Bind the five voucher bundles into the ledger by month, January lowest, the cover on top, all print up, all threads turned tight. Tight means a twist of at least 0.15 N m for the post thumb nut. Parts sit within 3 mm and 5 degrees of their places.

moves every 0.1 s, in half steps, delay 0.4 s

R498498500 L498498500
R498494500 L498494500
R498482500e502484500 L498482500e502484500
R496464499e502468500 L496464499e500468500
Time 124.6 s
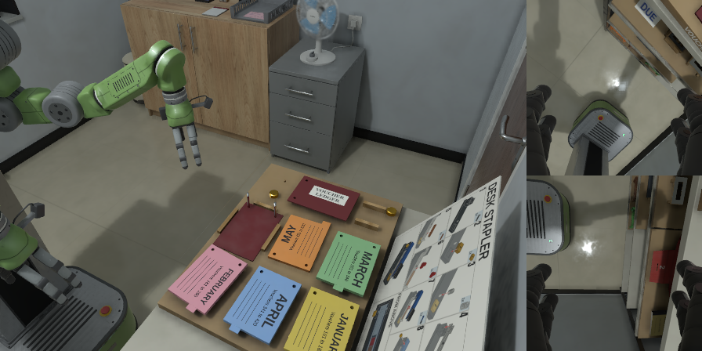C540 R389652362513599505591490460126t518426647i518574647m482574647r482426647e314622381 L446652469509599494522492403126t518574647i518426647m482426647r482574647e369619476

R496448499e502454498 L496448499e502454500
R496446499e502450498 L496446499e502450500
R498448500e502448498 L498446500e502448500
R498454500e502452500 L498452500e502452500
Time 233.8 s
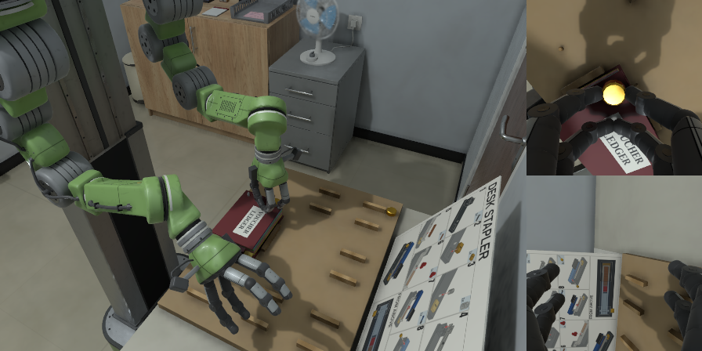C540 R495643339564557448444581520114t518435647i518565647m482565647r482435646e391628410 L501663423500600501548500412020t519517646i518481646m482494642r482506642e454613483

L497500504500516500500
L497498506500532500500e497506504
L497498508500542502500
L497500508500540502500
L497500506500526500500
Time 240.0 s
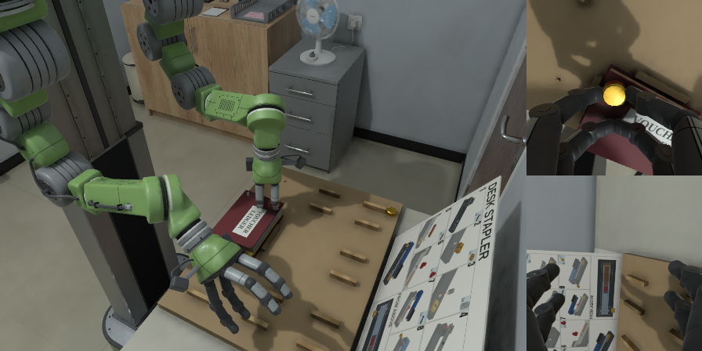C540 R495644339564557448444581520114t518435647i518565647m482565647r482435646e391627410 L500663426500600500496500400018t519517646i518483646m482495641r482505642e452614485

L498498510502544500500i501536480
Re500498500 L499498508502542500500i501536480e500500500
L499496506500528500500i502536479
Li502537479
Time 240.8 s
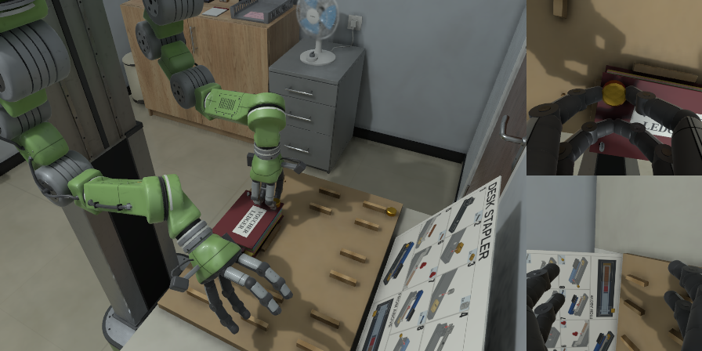C540 R495644339564557448444581520114t518435647i518565647m482565647r482435646e391627410 L500663428499600500466500406018t520517646i518483646m482495641r482505642e451613486

L501498506500532500500i502537479
Re500498500 L501496508500542500500i502537479e500502500
L501496508500542500500i503536479e500502500
L501498506500528498500i503536479e500500500
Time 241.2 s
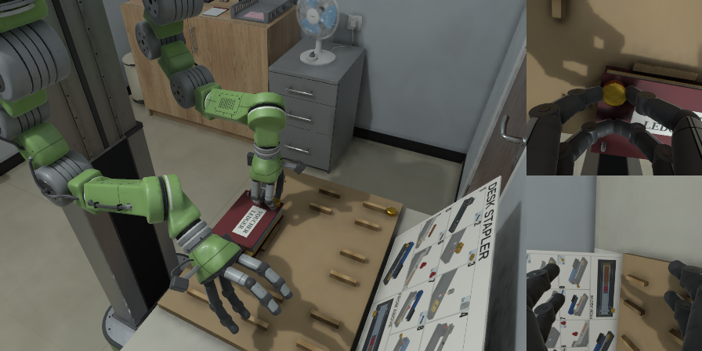C540 R495644339564557448444581520114t518435647i518565647m482565647r482435646e391627410 L500663428500600500464500407018t520517646i518482646m482495641r482505642e451613486

L499498504i503536479
Li503536479
Li503537479
L498498502500504500500i503537479
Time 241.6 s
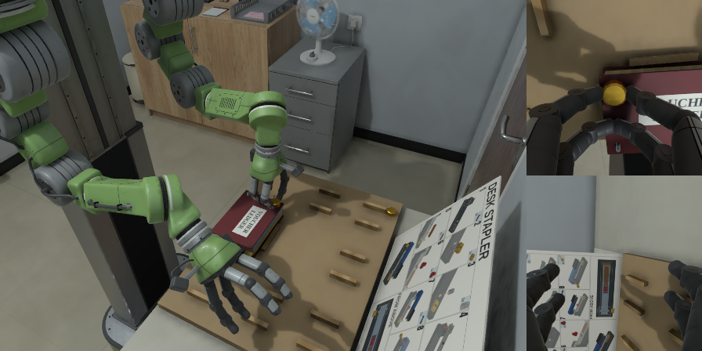C540 R495643339564557448444581520114t518435647i518565647m482565647r482435646e391627410 L501663429499600500441500419018t520517646i518483646m482495641r482505642e451614486

L499498504500518500500i503536479
L501496506500534500500i503537479
L503496509500542498500i504536479
Re500498500 L503498507500542498500t498474487i504536479e500506500
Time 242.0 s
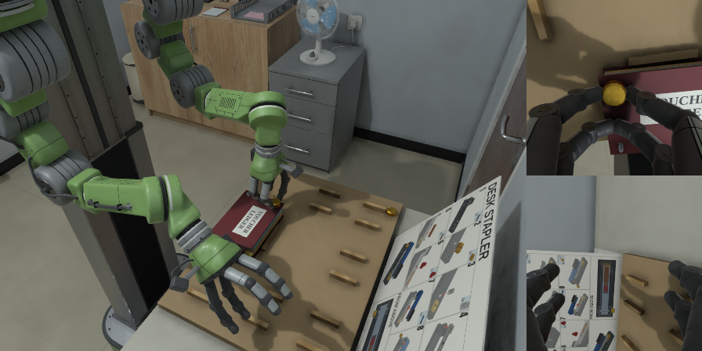C540 R495644339564557448444581520114t518435647i518565647m482565647r482435646e391627410 L501663429500600500440500420018t520517646i518483646m482495641r482505642e451613486

L501498504500528500500i504536479
Li504537479
Li504537479
Li504536479
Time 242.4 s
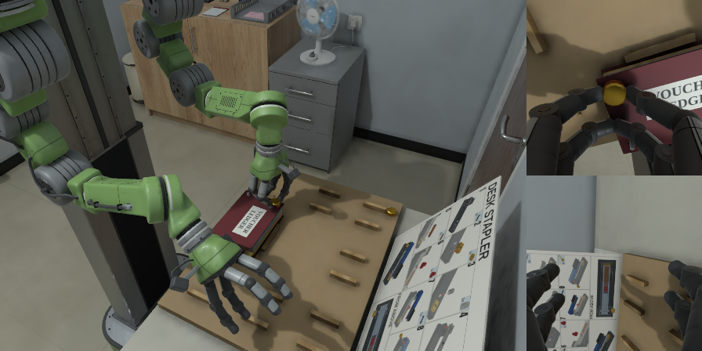C540 R495644339564557448444581520114t518435647i518565647m482565647r482435646e391627410 L502663430500600500424500435018t520517646i518483646m482495641r482505642e451612486

L497496504500506498500i504537479
L501496504500520498500i505537479
L503498507500534500500i505537479
L505498507500542500500i505537479
L505498505500542500500i505537479
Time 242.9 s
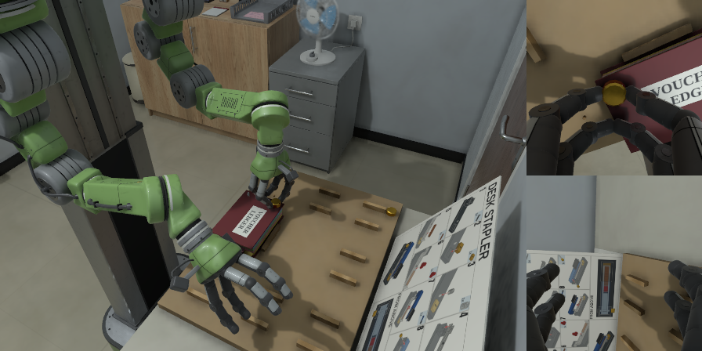C540 R495644339564557448444581520114t518435647i518565647m482565647r482435646e391626410 L502663430499600501419500441018t520517646i518483646m482495641r482505642e451613486

L503496505498528500500i505537479
Li505537479
Li505537479
L498496502500502498500i505537479
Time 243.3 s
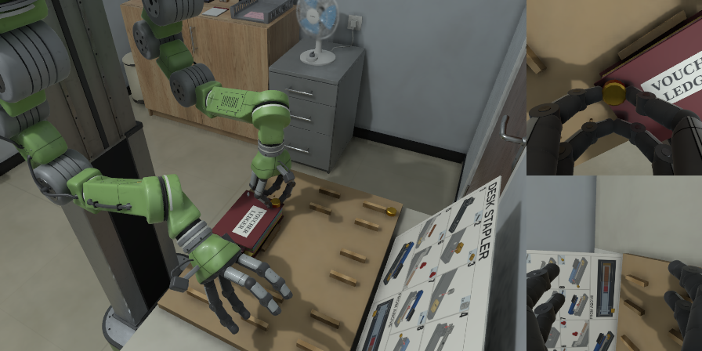C540 R495644339564557448444581520114t518435647i518565647m482565647r482435646e391626410 L503663430500600501410500457018t520517646i518482646m482495641r482505642e451612486

Li505537479
Li505537479
Li506537479
Li506537479
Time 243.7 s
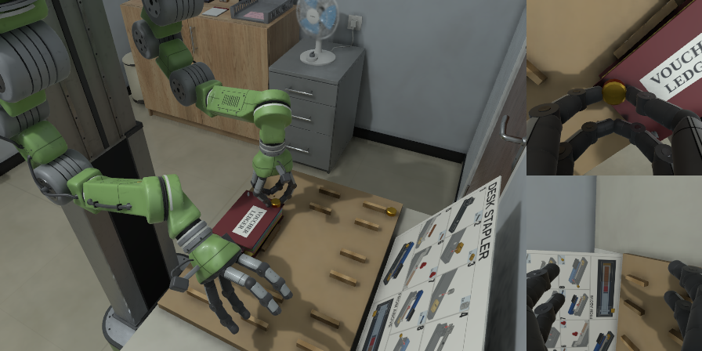C540 R495644339564557448444581520114t518435647i518565647m482565647r482435646e391626410 L503663431499600500405499468019t519517646i518483646m482495641r482505642e451612486

Lt499486495i503520492m500512494r500488494
L500496502t501500500i500501500m500501500r500499500
Lt500501500i500499500m500499500r500501500
Lt500501500i500499500m500499500r500501500
Lt499501499i500499499m500499499r500501499
Lt500502499i500498499m500498499r500502499
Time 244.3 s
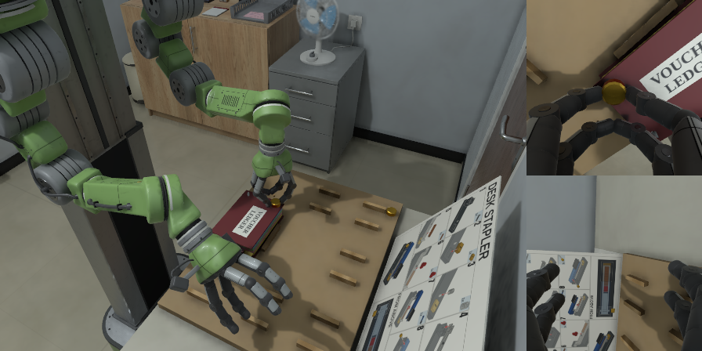C540 R495644339564557448444581520114t518435647i518565647m482565647r482435646e391626410 L503663431500600501405500468019t519517646i518482646m482494642r482505642e451612486

Lt499506499i500494499m500489502r500511502
Lt499506500i500495500m500487504r500514504
Lt499503501i500497501m500487504r500513504
Li500500501m500492503r500509503
Lm500495501
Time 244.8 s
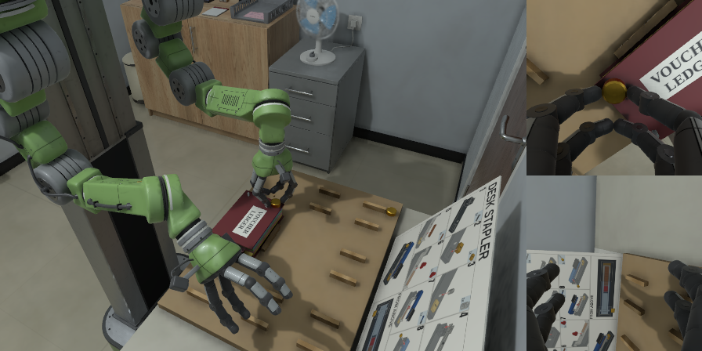C540 R495644339564557448444581520114t518435647i518565647m482565647r482435646e391626410 L503663431500600501405500468025t519520646i518479646m482492642r482508642e451611486

Lt500499500m500497501
hold
Lr500501500
hold
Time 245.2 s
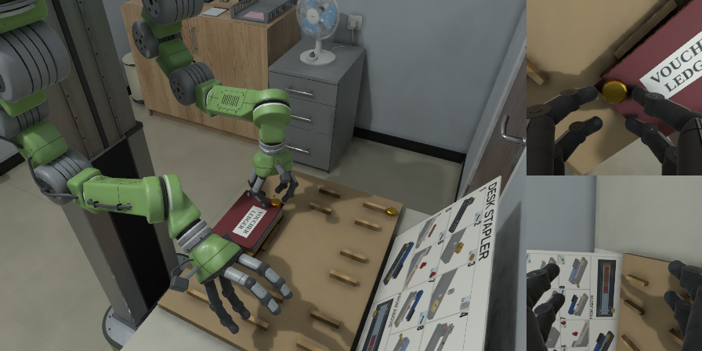C540 R495644339564557448444581520114t518435647i518565647m482565647r482435646e391626410 L503663431500600500405500468035t519525647i518475647m482479646r482521646e451611486

L500498500
L500498498
L497496493500474500500
L489496492500426500500
L486496489500388500500
L486498488500374498500
L488500484500374498500
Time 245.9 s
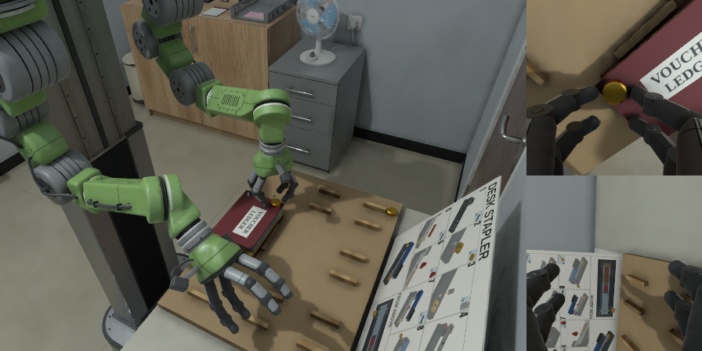C540 R495644339564557448444581520114t518435647i518565647m482565647r482435646e391626410 L503663430500600501405500468033t518524647i518476647m482476647r482524647e452611486

L493504483500372500500
L494504487500400500500t500495500i500506500m500505500r500495500
L497502493500448500500
Lt500495500m500505500r500495500
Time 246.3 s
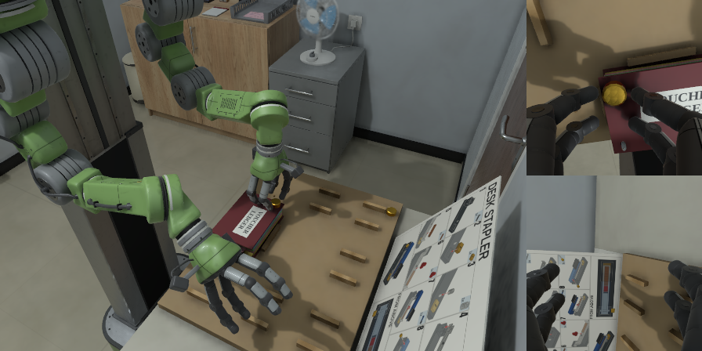C540 R495644339564557448444581520114t518435647i518565647m482565647r482435646e391626410 L501662428500600501445501417033t518524647i518476647m482476647r482524647e452615485

Lt500495500i500501500m500505500r500495500
Lt500495498i500509497m500508497r500492497
Lt500485494i500524490m500521491r500479491
Lt500477488i500536481m500531483r500469483
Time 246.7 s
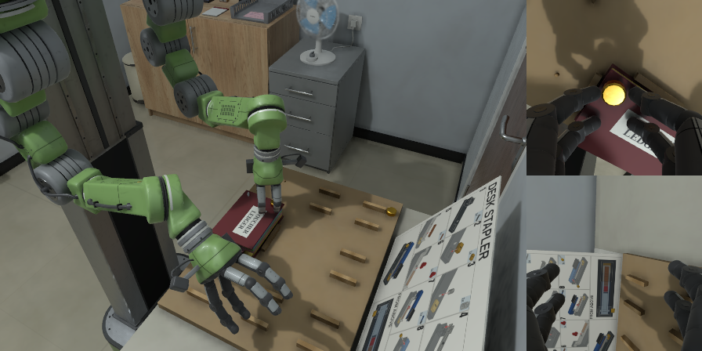C540 R495644339564557448444581520114t518435647i518565647m482565647r482435646e391626410 L500663425500600501509501400026t518521647i518479647m482479647r482521647e453619483

Li500534482m500524486r500476486
Lt500475488i500536480m500521488r500479488
Lt500476488
L500496502498508498500r500480488
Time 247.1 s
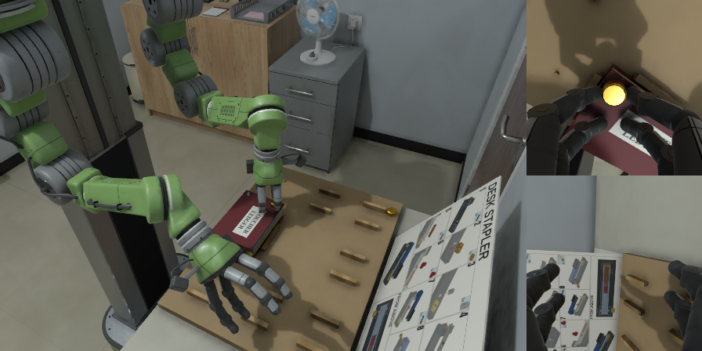C540 R495644339564557448444581520114t518435647i518565647m482565647r482435646e391626410 L500663425499600501509501400021t518518646i518481646m482489644r482512644e453619483

L499496506498524498500
L499496508500536500500
L499496508500542500500
L499496506500534500500
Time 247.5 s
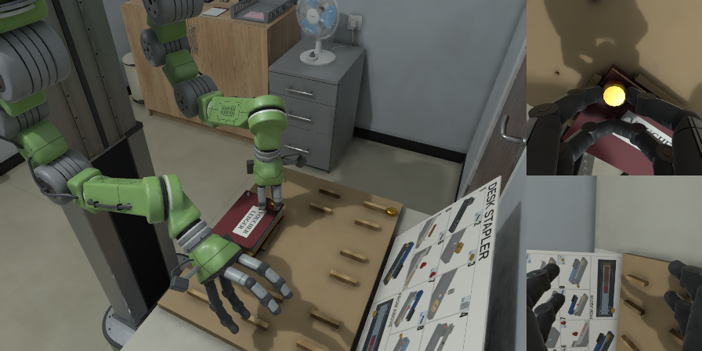C540 R495644339564557448444581520114t518435647i518565647m482565647r482435646e391626410 L500663425499600501509501400019t518517646i518482646m482495641r482505641e453619483

L499496504
hold
L500496502500502498500
hold
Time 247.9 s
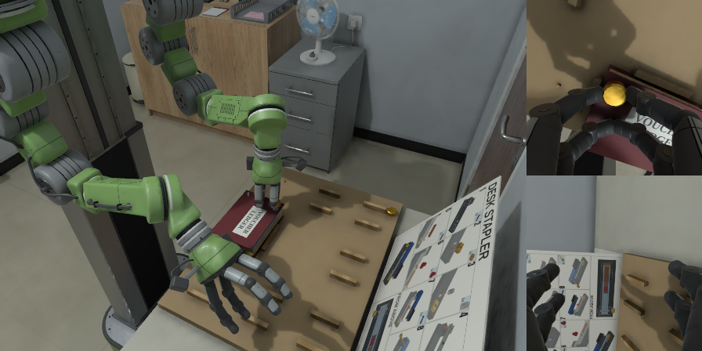C540 R495644339564557448444581520114t518435647i518565647m482565647r482435646e391626410 L500663426500600501485501401018t519517646i518483646m482495641r482505641e453618484

L500496502500512498500t499474486i500538478m500523485r500477485
L499496504498526500500t499473486i500538477m500524485r500476485
L501496506498538500500
L501496508500544500500
L501496506500536498500
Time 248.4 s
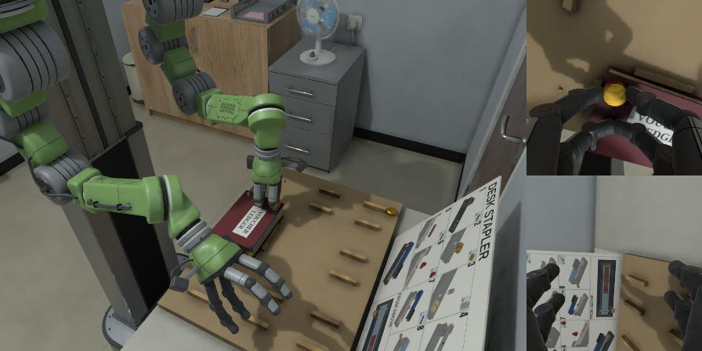C540 R495644339564557448444581520114t518435647i518565647m482565647r482435646e391626410 L500663427500600501480501402018t519517646i518483646m482495641r482505641e453618484

hold
L497498504500506500500
hold
L496498501500502500500
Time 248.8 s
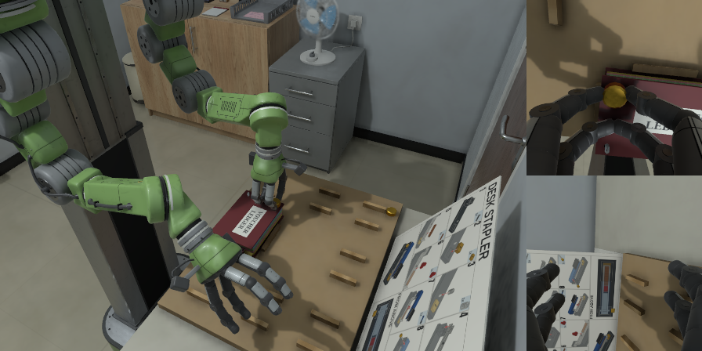C540 R495644339564557448444581520114t518435647i518565647m482565647r482435646e391626410 L501663428499600501456500410018t520517646i518483646m482495641r482505641e452616485

Lt499486494i501521491m500513493r500487493
Lt501500500i500501500m500501500r500499500
Lt500501500i500499500m500499500r500501500
Lt500501500i500499500m500499500r500501500
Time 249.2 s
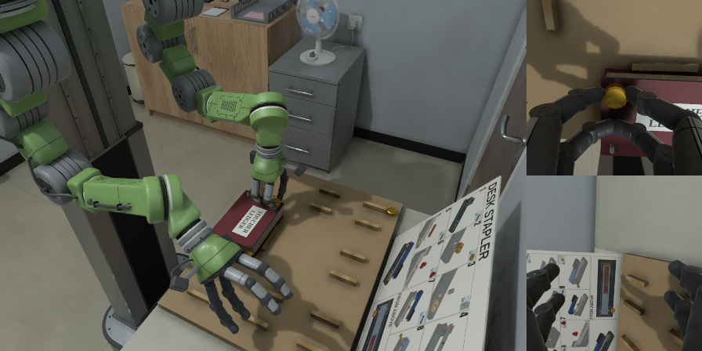C540 R495644339564557448444581520114t518435647i518565647m482565647r482435646e391626410 L501663428500600501453500412018t520517646i518483646m482495641r482505641e452616485

Lt499501499i500499499m500499499r500501499
Lt500502500i500499500m500498500r500502500
Lt499506500i500496499m500489502r500510502
Li500495500m500487504r500513504
Lt499503500i500497500m500487504r500513504
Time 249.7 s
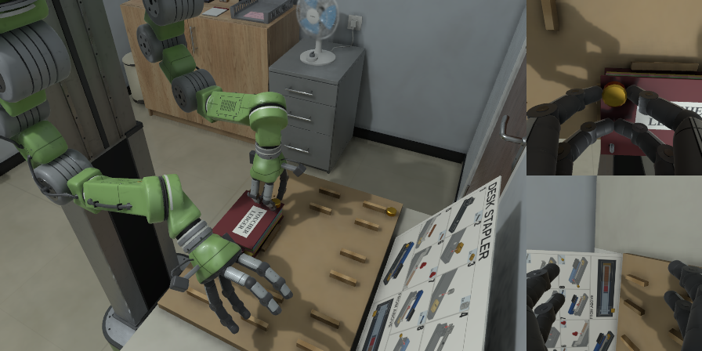C540 R495643339564557448444581520114t518435647i518565647m482565647r482435646e391626410 L501663428500600501452500412024t520519646i518480647m482493642r482507642e452616485

Lm500491503r500509503
Lt499499501
Lm500497501r500503501
hold
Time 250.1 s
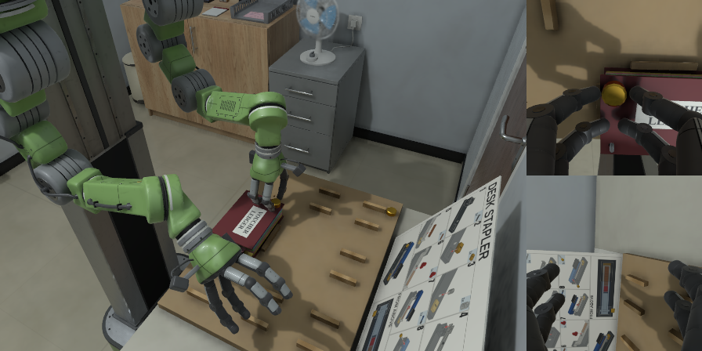C540 R495644339564557448444581520114t518435647i518565647m482565647r482435646e391626410 L501663428500600501452500412032t519524646i518477646m482485643r482515643e452616485

hold
hold
L500488502
L502474502t500501500i500499501m500498500r500501500
L514460502
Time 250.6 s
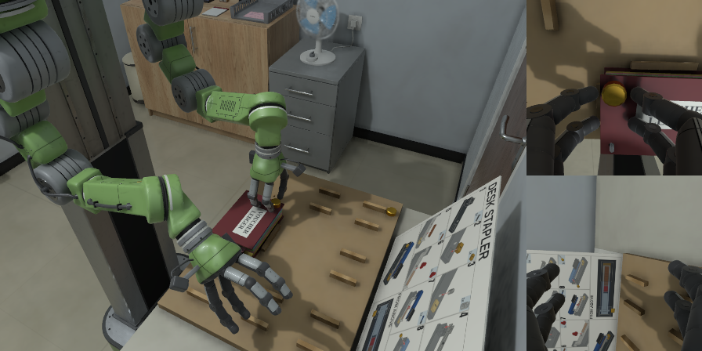C540 R495644339564557448444581520114t518435647i518565647m482565647r482435646e391626410 L501663428500600501452500412033t518524647i518475646m482476647r482524647e452616485

L530454503500498500500i500499500
L559468502r500501500
L583490502500496500500
L605510503500494500500
L617518503498494498500
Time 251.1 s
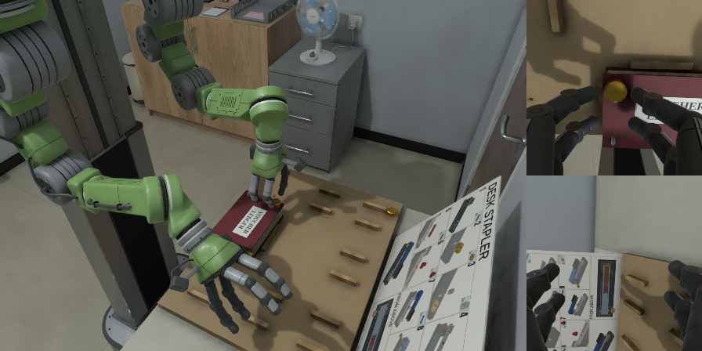C540 R495644339564557448444581520114t518435647i518565647m482565647r482435646e391626410 L502658428500600500452500412034t518525647i518475647m482475647r482525647e453613484

L623520504498494498500
L621520506498494498500
L621520506498494498500
L623520504499494496500
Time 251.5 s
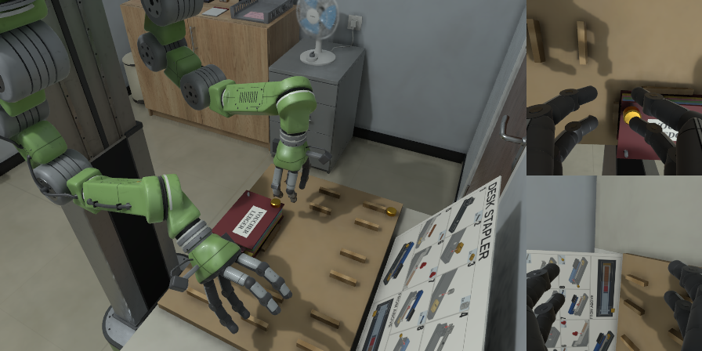C540 R495643339564557448444581520114t518435647i518565647m482565647r482435646e391626410 L518655428499600501455500411035t518525647i518474646m482474647r482525647e462610478

L623520502499494496500
L619520504498494498500
L607516504498494498500
L589512503499496496500
